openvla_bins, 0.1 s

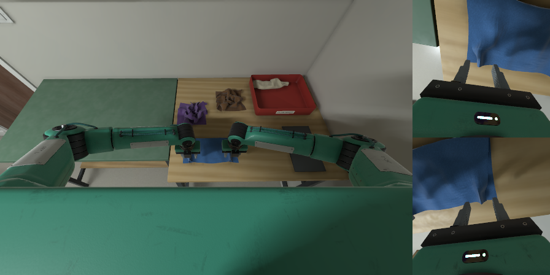R 128 88 822, 1 49 87, 100 -1 0, 50. L -84 93 822, -1 50 87, 100 -1 1, 50. Base. Head 0 60. Camera 816, 0 -50 -87

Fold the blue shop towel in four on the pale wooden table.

128 126 124 128 128 128 117 128 126 124 128 128 128 117 128 128 128 128 128
